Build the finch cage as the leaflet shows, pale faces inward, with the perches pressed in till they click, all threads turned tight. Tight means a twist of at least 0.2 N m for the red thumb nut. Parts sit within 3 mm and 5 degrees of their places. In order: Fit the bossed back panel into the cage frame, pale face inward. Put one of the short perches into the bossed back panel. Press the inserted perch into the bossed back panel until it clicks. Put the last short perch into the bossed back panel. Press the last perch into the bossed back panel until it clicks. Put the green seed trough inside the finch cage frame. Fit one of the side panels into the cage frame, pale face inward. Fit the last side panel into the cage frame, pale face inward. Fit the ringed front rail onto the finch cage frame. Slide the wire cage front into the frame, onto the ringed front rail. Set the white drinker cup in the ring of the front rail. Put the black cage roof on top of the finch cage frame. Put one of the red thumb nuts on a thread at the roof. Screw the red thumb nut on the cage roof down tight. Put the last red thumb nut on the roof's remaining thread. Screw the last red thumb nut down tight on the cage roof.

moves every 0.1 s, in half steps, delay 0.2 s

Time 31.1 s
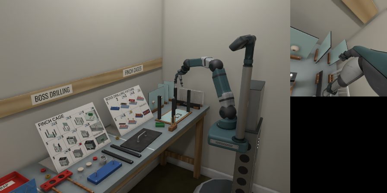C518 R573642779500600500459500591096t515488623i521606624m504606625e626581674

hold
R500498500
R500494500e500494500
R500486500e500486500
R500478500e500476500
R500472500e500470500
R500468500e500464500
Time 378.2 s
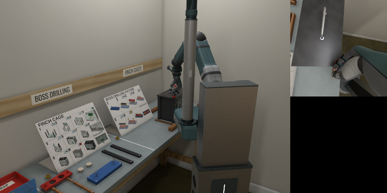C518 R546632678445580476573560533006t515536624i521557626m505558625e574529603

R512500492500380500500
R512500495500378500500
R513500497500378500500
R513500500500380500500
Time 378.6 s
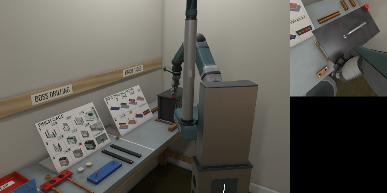C518 R550632675484580442521560577006t515536624i521557626m505558625e574531606

R513500503500380500500
R512500507500378500500
R511500509500378500500
R508500509500378500500
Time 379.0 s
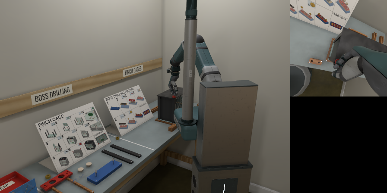C518 R554632675535580451454560565006t515536624i521557626m505558625e573533607

R505500512500378500500
R503500513500380500500
R500500513500380500500
R497500513500380500500
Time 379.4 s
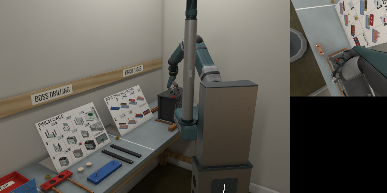C518 R557632679560580497420560505006t515536624i521557626m505558625e571533607

R494500513500378500500
R492500509500378500500
R489500507500378500500
R488500505500386500500
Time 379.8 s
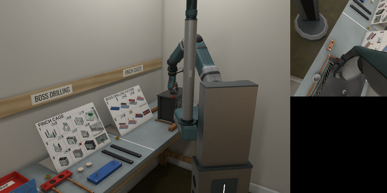C518 R556632684541580544445560442006t515536624i521557626m505558625e570531605

R492512504500428500500
R499522502500474500500
R500518500
hold
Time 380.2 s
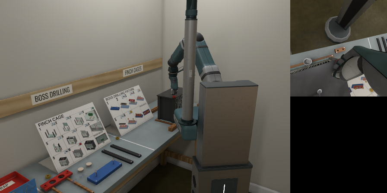C518 R552633685500580561500561420006t515536624i521557626m505558625e571530603

R500506503m499504501
Rm499505502
R500506503500508500500m499506502
R504506501500550500500m499506503
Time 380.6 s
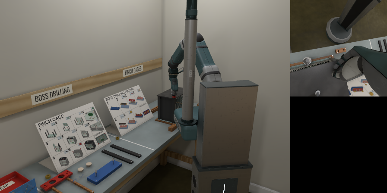C518 R552635685499580560501560420004t515536624i521557626m505554624e571530604

R508506499500594500500m499507503
R510506498500618500500
R509506495500624500500m500507503
R508508494502624501500m500507503
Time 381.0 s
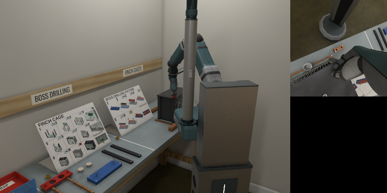C518 R554634685519580557475560424005t515536624i521557626m504555624e570531605

R506508492502624501500m500507503
R505508491500624500500
R505508491500626500500m499507502
R500508490500626500500
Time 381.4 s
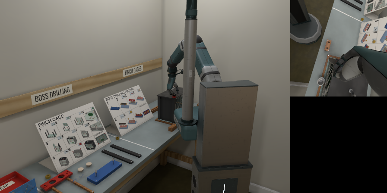C518 R556634681556580522426560471005t515536624i521557626m504556625e570533607

R498508490500624500500m499508502
R496508492499624502500
R495508493497624500500
R494508495497624500500
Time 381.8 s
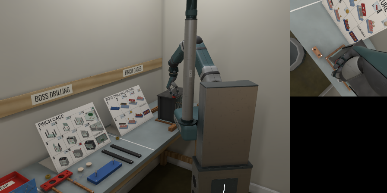C518 R556634677552580471430560540005t515536624i521557626m504557625e571534608

R493508496497624500500m499507503
R491508498499626502500
R489508501499626502500m499508503
R489508504497624500500
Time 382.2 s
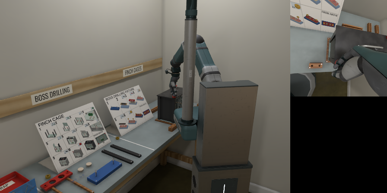C518 R552634675510580441486559579006t515536624i521557626m504557625e573533608

R491510505497622500500
R491510508497624500500m500508503
R492508509497624500500
R494510511497624500500
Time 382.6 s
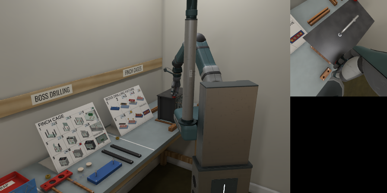C518 R548634677460580456552560561006t515536624i521557626m504557625e574531605

R497510513500624500500
R500510513500624500500
R501510514500624500500
R504510514500622500500
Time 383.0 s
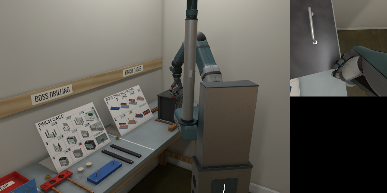C518 R547634680440580502580560497006t515536624i521557626m504558626e574529603

R505508512500614500500
R502500510500576500500m501506502
R499490507502522501500
R497490503502458501500
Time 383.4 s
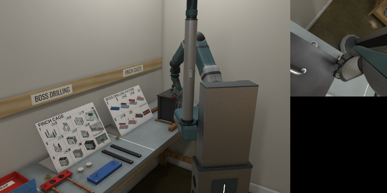C518 R549634684463580547550560437006t515536624i521557626m504559626e572529603

R495492496502408501500m500499500
R492496491502384501500m500495498
R493500489500380500500m500494498
R495502488500380500500
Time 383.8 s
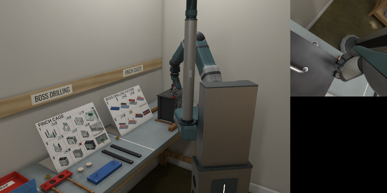C518 R548632684454580538562560449009t515536624i521557626m505564628e573528602

R496500486500378500500
R501500486500378500500
R503500487500378500500
R507500488500378500500
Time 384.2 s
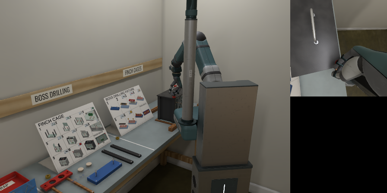C518 R546632679441580488578560515006t515536624i521557626m505558626e574529603

R509500489502380501500
R512500492500380500500
R511500496500378500500
R513500497500378500500
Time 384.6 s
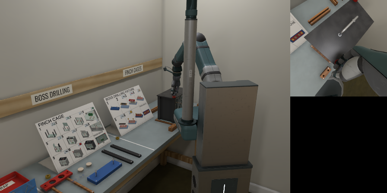C518 R549632675472580447538560570006t515536624i521557626m505558626e574531605

R513500500500378500500
R513500503500380500500
R512500507500380500500
R511500509500378500500
